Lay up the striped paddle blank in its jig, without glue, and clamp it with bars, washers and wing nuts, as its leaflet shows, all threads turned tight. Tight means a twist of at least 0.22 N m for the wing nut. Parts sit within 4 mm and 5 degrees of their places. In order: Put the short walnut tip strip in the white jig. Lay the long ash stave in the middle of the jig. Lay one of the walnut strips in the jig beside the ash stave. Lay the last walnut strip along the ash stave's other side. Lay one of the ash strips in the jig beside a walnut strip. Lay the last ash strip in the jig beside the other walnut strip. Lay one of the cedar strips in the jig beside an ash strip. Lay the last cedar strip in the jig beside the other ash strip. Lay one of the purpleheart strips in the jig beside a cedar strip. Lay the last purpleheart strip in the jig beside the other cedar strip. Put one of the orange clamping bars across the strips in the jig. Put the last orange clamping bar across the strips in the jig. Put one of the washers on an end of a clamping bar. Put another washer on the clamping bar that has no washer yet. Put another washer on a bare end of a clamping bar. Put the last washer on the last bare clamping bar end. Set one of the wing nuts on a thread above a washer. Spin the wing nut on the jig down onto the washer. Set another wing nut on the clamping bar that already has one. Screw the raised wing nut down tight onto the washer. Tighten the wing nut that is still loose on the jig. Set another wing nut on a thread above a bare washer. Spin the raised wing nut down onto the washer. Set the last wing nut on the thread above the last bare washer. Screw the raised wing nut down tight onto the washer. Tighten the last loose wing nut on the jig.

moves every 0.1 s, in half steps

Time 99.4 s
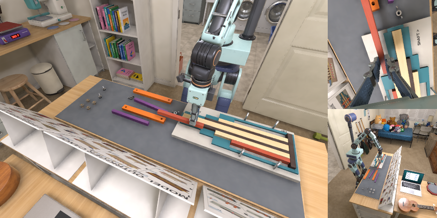C544 R528622362499600500541500591014e559485409

R611500493
R611500493
R610500491
R610500491
R610500491
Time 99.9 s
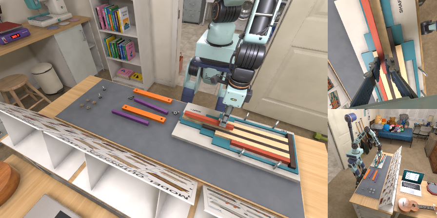C544 R559622359499600500542500591014e576483411

R611500493
R611500493
R610500491
R610500491
R611500493
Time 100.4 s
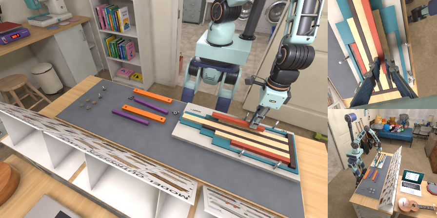C544 R589622357499600500541500591014e592485413

R611504493
R609512492
R587524493
R562534496
R532532498
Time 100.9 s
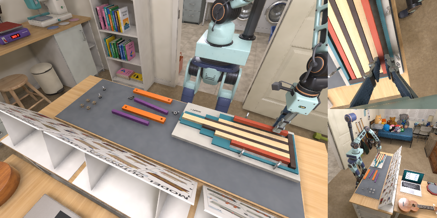C544 R612628355499600500541500591014e606491413

R511524499
R500514500
hold
hold
hold
R501500493
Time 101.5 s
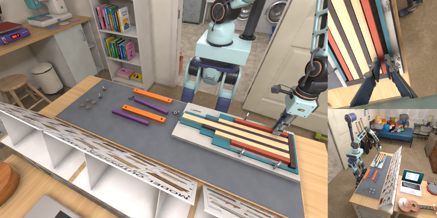C544 R612630355500600500541500591014e607493412

R503502488
hold
R501504497
R500506500
R500510500
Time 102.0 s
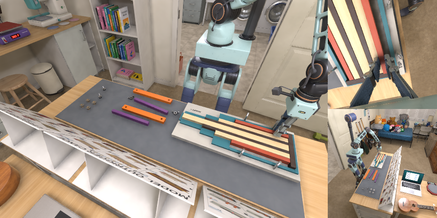C544 R612632354499600500542500591014e607495411

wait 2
R500502500
hold
R500502500500500500510
R500502500500500500509
hold
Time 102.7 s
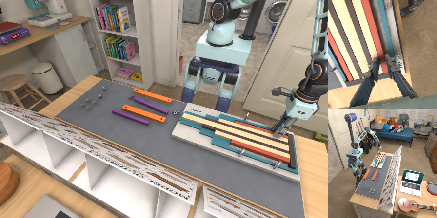C544 R612632354500600500542500591023e607495410

hold
R497500499
R484488503
R466476507
R435474512
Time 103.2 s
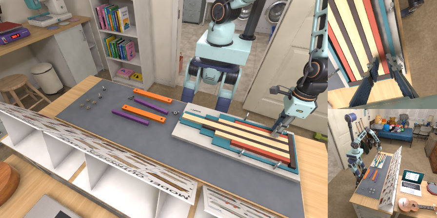C544 R609630355500600500541500591024e605493411

R406484517
R392494519
R393498521
R396500522
R393500521
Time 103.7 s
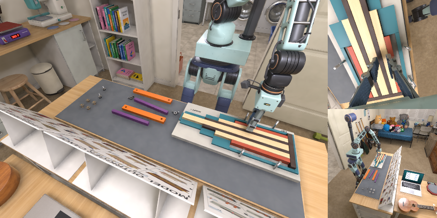C544 R582628360500600500542500591024e590486411

R393500521
R395500520
R394500523
R393500521
R393500521
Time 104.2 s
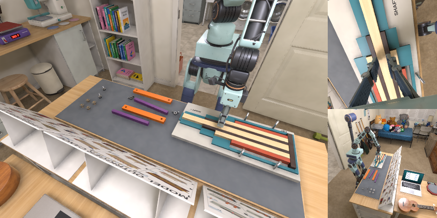C544 R553628366500600500541500591024e572484410

R393500521
R395500520
R395500520
R395500520
R395500520
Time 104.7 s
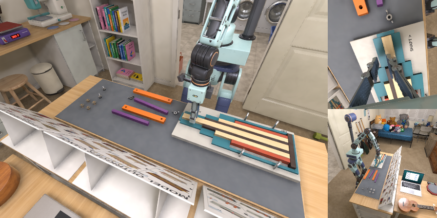C544 R524628371500600500541500591024e555485410

R396500522
R393500521
R393500521
R395502520e436520510
R395500520e435522512
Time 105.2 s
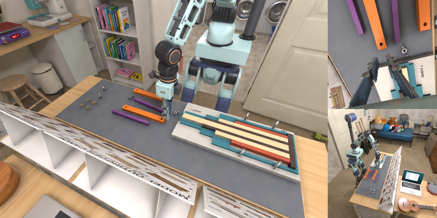C544 R496628377500600500541500591024e538489412

R393500521
R393500521
R396500522
R393500521
R395502520
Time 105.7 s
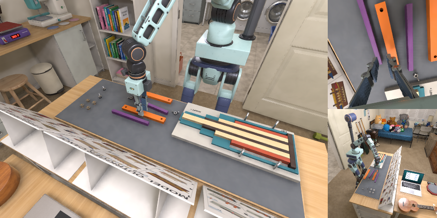C544 R467628383501600500541500591024e522497415

R411506517
R432508514
R462514509
R488518503
R499512498
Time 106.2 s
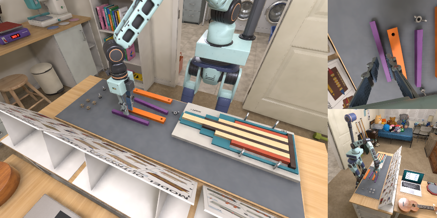C544 R452631386501600500542500591024e512505417

hold
hold
hold
R500520500
R500538500
